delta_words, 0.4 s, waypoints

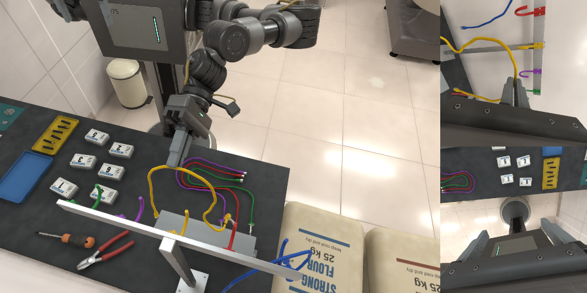R -360 413 695, 0 100 0, -99 0 14, 110. L -81 445 256, -26 31 -91, -39 -90 -19, 5. Base. Camera 879, 1 83 55, 100 -2 0

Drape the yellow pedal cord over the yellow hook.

L right 5 up 30 near 68 tipnear 5 ccw 2 tipleft 11 close 5 B500500500
